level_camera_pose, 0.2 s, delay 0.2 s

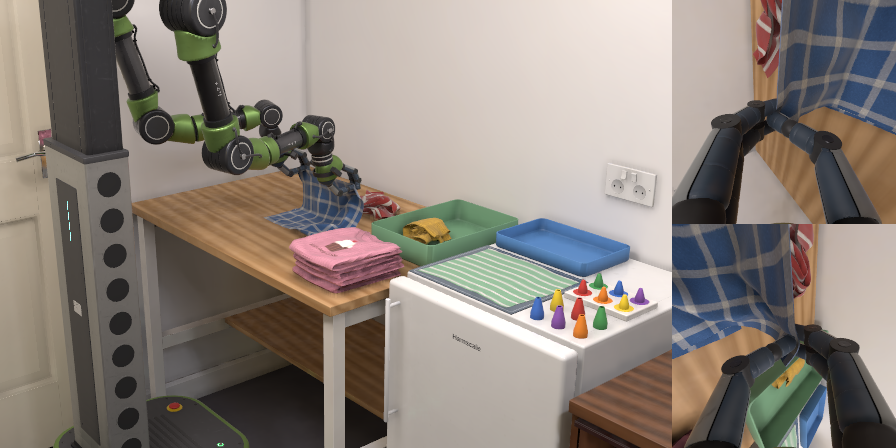R 44 823 2677, 59 65 48, 50 -76 41, 0, tips 0 4 141, 12 11 146, -12 12 146. L -109 822 2867, 59 65 48, -51 76 -41, 0, tips 0 -9 139, 12 -11 148, -12 -11 147. Base. Camera 956, 0 33 94, 100 0 0
R511706919559565548550424541000t500500500i500500500m500500500 L473705967559565548449576459000t500500500i500500500m500500500 B500500500

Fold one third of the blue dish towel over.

R501721911556569545553428544000t500520485i500475487m500475487 L463720959556569546446572457000t500482486i500527485m500527485
